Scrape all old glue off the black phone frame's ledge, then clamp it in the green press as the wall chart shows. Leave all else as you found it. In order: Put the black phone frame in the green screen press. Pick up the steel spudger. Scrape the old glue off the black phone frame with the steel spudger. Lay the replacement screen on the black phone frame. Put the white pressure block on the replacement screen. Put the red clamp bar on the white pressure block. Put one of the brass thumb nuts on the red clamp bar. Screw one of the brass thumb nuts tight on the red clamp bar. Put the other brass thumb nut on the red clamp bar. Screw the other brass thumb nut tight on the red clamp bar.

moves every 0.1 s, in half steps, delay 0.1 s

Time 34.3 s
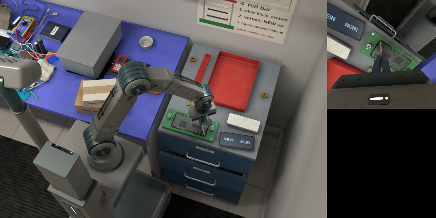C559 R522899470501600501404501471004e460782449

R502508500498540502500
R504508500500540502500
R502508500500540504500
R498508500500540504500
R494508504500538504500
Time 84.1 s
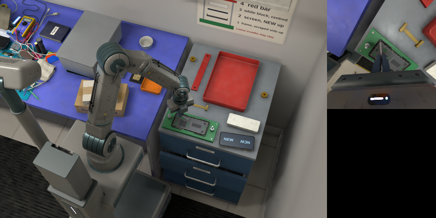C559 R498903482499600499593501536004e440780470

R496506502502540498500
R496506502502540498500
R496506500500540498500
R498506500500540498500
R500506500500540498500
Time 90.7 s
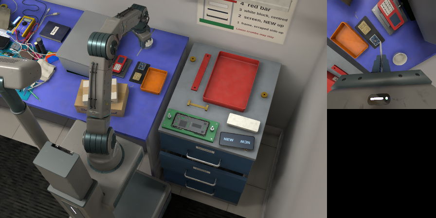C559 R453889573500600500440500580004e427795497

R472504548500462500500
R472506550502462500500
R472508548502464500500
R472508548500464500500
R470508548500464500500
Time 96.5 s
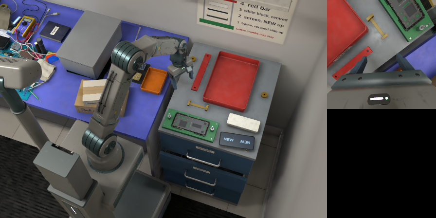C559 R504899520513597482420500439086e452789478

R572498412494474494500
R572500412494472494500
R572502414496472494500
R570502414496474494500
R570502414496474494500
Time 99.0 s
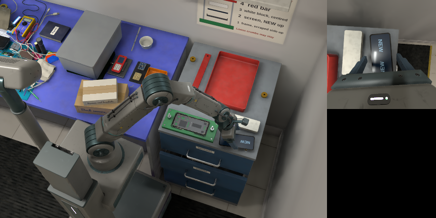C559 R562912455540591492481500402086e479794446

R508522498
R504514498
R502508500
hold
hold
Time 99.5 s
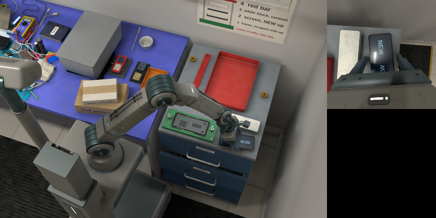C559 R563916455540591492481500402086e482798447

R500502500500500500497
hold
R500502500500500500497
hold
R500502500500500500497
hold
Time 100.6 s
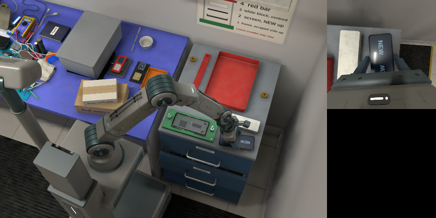C559 R563916455540591492481500402072e482798447

hold
hold
hold
R500492500
R500480500
R500460500
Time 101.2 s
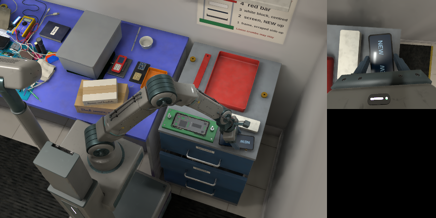C559 R563915455540591492481500402071e482797447

R496446500
R476446510500502500500
R450458520500504500500
R426472532500506500500
R410484538500508502500
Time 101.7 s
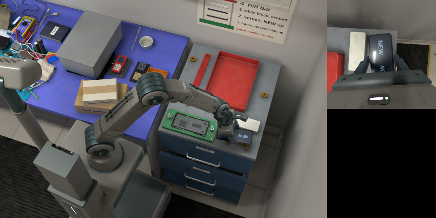C559 R558903457540591492480500402071e473789445

R402492542500510502500
R400494542500510500500
R400496542500508500500
R402498540500508502500
R402502540500510502500
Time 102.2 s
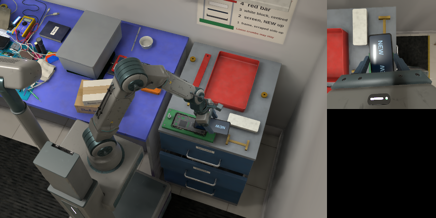C559 R532899468539591489472500404071e455780453

R406508538500510502500
R430524530e468496530
R458538518500504500500e492508538
R480550508e510518542
R494554502
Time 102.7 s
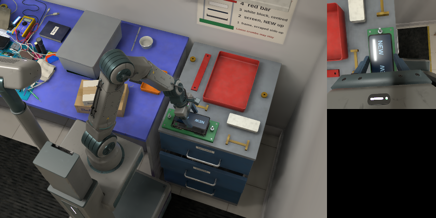C559 R512903476538591486465500406071e445778461

R500542500
R500528500
hold
hold
R500502500
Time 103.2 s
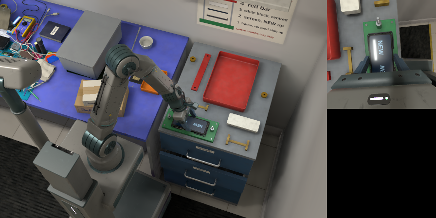C559 R511912476538592486465500406071e448783469

hold
hold
R502504498
R504504498498498498500
R502506498
hold
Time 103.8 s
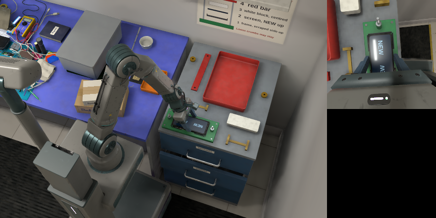C559 R512913476538591486465500406071e448783470

R500504500
hold
hold
R500502500500500500511
hold
hold
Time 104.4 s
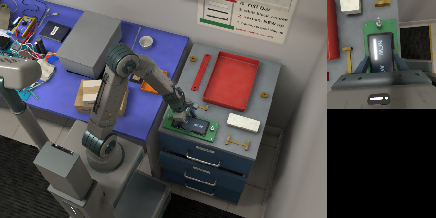C559 R512913476539591486466500406077e448784471

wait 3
R500500500
R502498500
R502496500
R500494500502500502500
hold
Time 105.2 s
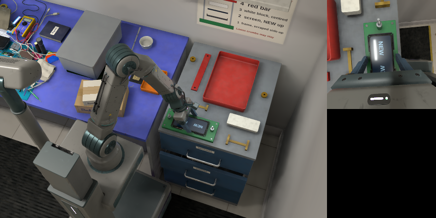C559 R512912476539591486466500406082e448783470

hold
R500504500
R500504500500500500497
hold
R500502500500500500497
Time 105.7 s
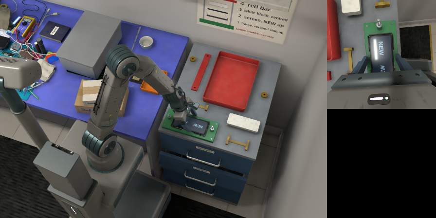C559 R512912476538592487466500406079e449782468

hold
R500502500500500500497
R500502500
R500502500500500500497
hold
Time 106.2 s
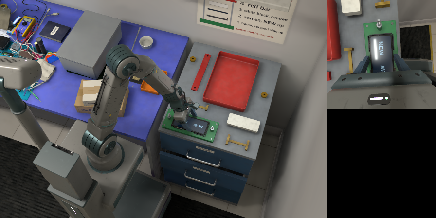C559 R512912476538592486466500406073e449782468

R500502500500500500497
hold
R500502500500500500497
hold
R500502500500500500497
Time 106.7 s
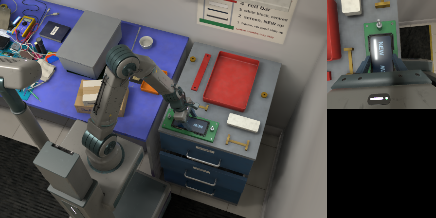C559 R512912476538592486466500406064e449782468

hold
R500502498500500500497
hold
R500502500500500500497
hold
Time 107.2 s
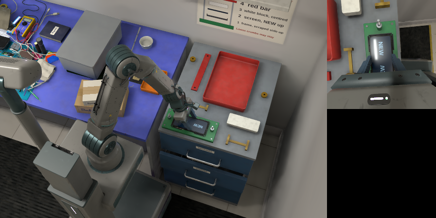C559 R512912475538592487466500406058e449782468

R500502500500500500497
hold
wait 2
R500504500
hold
R500506500
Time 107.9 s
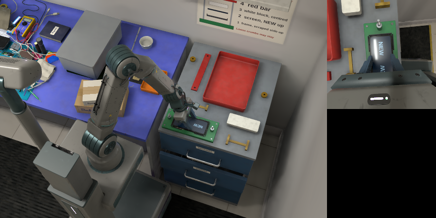C559 R512912476538592487466500406052e449782468

R500508500
R500508500
R500506500
R500504500
hold
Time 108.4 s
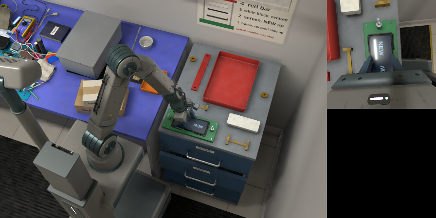C559 R512913476538592486466500406052e449783469

hold
R502504500
hold
R502502502
R502500502
R502496500
hold
R500498500
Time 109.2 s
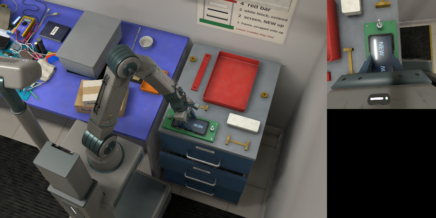C559 R512912476538592486466500406052e449783469

hold
hold
hold
R498502498
hold
hold
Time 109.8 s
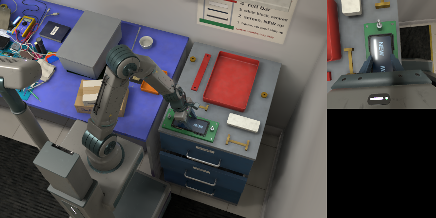C559 R512912476538592487466500406052e449783468

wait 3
R498504500
R498506500
R500508500
R500508500
R500506500
R500504500
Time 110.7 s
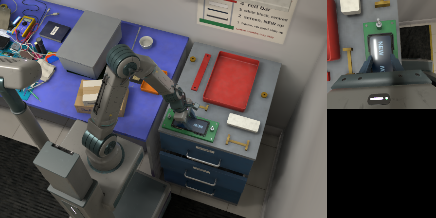C559 R512913475538592486466500406052e449783469

R502504500
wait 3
R502502500
R502498502
R502496502
R500496500
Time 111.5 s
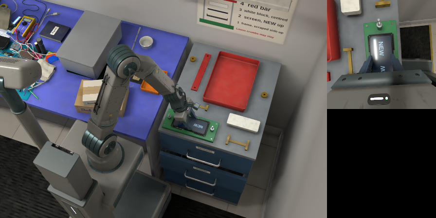C559 R512912476538592486466500406052e449783469

hold
hold
hold
R500488500
R504474500
R518458500500500498500
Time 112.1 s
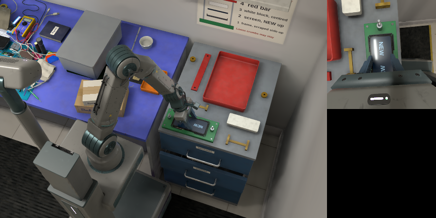C559 R512911476538592486466500406052e449782467

R538452500498500498522
R566456502498500496500
R590468504498500496500
R604482504498500496500
R608492504498500494500
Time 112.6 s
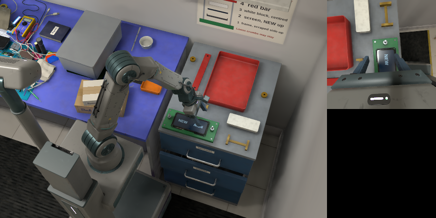C559 R526899476540590485466500406074e451780460

R608502504498500492500
R606510504498500494500
R604520504498500494500
R598528502498500494500
R578528504500500494500
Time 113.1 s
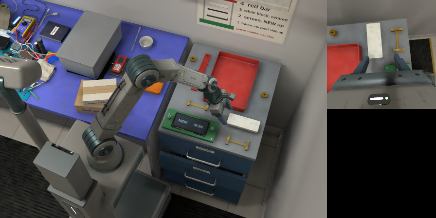C559 R554900477544588483466499406074e468790462

R554524502
R526514502
R508506502
R500500500500500498500
hold
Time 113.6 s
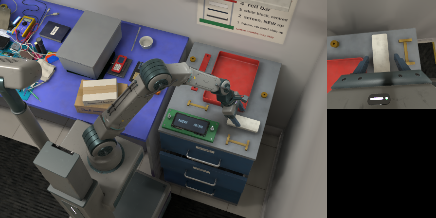C559 R567905478546587483466500406074e477798464

R500502500
R502504502
R506516500
R512528500
R516534498
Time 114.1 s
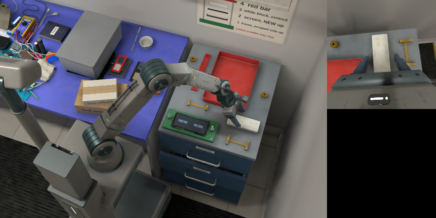C559 R567906478547587483465500406074e477799464

R516536498
R516530496
R512524496
R508516496
R504510498
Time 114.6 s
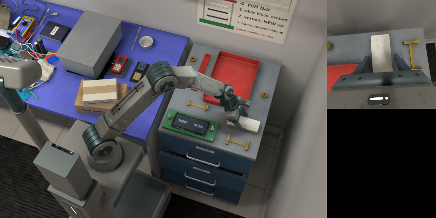C559 R572914477547587483466500406074e482805466

hold
hold
R500502500500500500497
hold
R500502500500500500497
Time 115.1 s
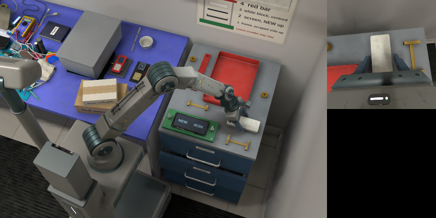C559 R572914477547587483466500406071e483805466

hold
R500502500500500500497
hold
R500502500500500500497
hold
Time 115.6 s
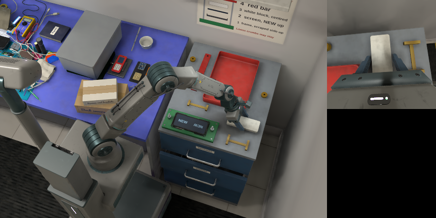C559 R572914477547587483465500406062e483805466

R500502500500500500497
hold
R500502500500500500497
hold
R500502500500500500497
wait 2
R500488500
R496472500
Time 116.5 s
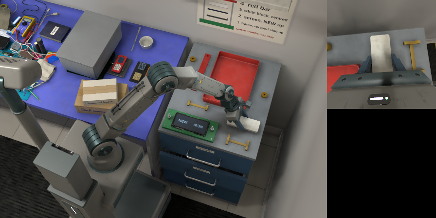C559 R572915477547587483465500406058e483805466

R480454500
R458446500
R430450500
R410458498
R398470500
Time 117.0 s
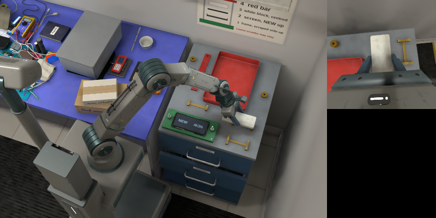C559 R564903477547587483466500406058e474795464

R392480500
R390488498
R390492498
R392500498
R394508500
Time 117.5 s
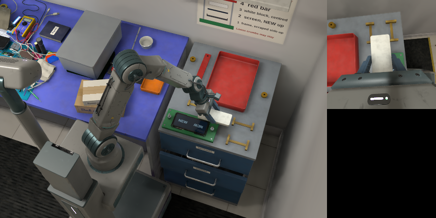C559 R535897476547587483466501406058e453782463

R400522500
R414534498
R444546498e480508538
R474550500
R492542502
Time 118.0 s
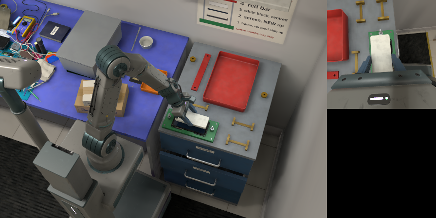C559 R512903476547587483465501406058e441779467

R498528500
R500514498
hold
R500502500
hold
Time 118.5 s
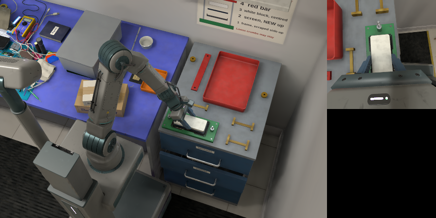C559 R511910476547587483465500406058e442783474

hold
hold
R502506500
R502510500
R502512500
R500510500
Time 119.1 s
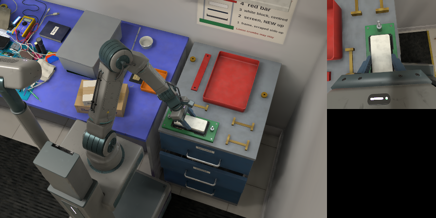C559 R511911476547587483465500406058e442784476

R500506500
hold
hold
R500502500500500500515
hold
hold
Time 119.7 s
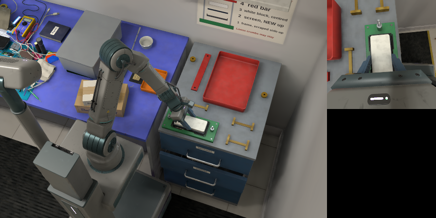C559 R511912476547587483465500406070e442784477

hold
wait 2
R500490498
R500476500
R502466510500494500500
R506466522500486500497
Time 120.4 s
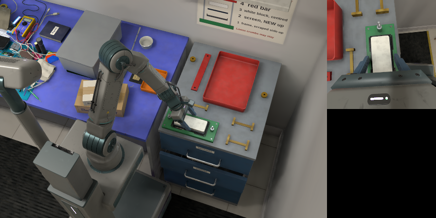C559 R511909476547587483465500406073e442782473

R508478538500478500500
R512492552500470502497
R514498562500464502500
R514500560500464500497
R512500560500464500500
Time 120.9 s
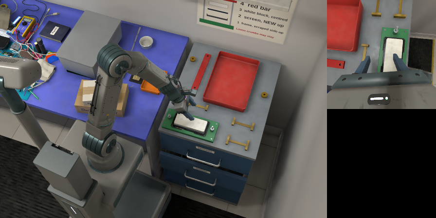C559 R514904487548587494487500401067e442780468

R512502560500464502497
R514504560500464502500
R512504558500464500497
R510504560502464500500
R512504560502464502497
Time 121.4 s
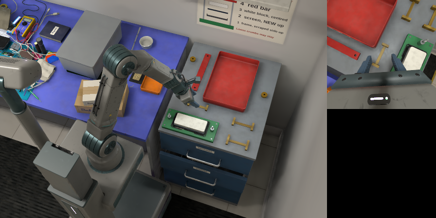C559 R517904503547588509521499402058e447782468

R512506558500464502500
R512506558500466502497
R510504558500466500500
R512506558500464500497
R510506558500464500500
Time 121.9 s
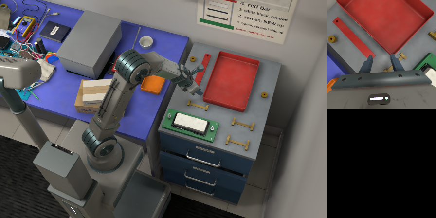C559 R520904519540588524551500414052e459785464

R510506558500464502497
R510506558500464502500
R512508556500464500500
R510510556500464500500
R508510556500464500500
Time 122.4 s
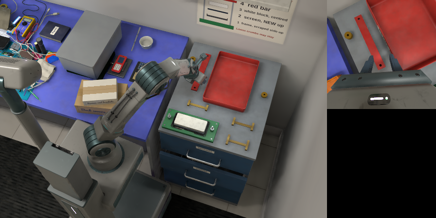C559 R523906535530589535577499436046e476794457

R510510554500466502500
R508510550500470500500
R508508536502478500500e544548488
R504504522502486500500e532536486
R504504508500492500500
